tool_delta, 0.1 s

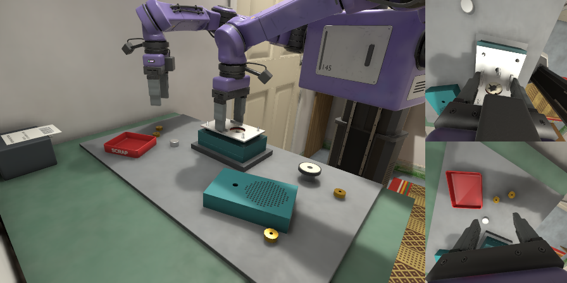R -151 187 708, 0 100 0, 10 0 100, 72. L 50 231 626, 0 100 0, 68 0 73, 67. Base. Camera 325, 1 42 91, 100 -2 0

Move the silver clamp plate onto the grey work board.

R500500500 L500500497500500500489 B500500500
